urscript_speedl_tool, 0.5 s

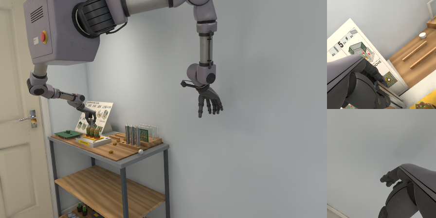R 203 173 995, 0 100 0, 65 0 76, 96, tips 15 -12 123, 26 105 124, 5 106 125, -16 106 122, -40 102 103. L -576 316 1585, 2 100 7, -67 6 -74, 14, tips 15 -32 124, 22 -62 125, 5 -61 125, -12 -43 56, -28 -40 51. Base. Camera 453, -1 14 99, 100 4 0

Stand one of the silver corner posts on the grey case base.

speedl(in_tool([0.000, 0.000, 0.000, 0.00, 0.00, 0.00]), a=5) # right
rq_move(0) # right
set_thumb([0.000, 0.000, 0.000]) # right
set_index([0.000, 0.000, 0.000]) # right
set_middle([0.000, 0.000, 0.000]) # right
set_ring([0.000, 0.000, 0.000]) # right
set_little([0.000, 0.000, 0.000]) # right
speedl(in_tool([0.001, 0.003, 0.018, 0.02, -0.02, 0.01]), a=5) # left
rq_move(211) # left
set_thumb([-0.005, 0.041, 0.013]) # left
set_index([0.002, -0.024, 0.008]) # left
set_middle([0.000, -0.018, 0.006]) # left
set_ring([0.000, 0.000, 0.000]) # left
set_little([0.000, 0.000, 0.000]) # left
set_base([0.000, 0.000, 0.000])
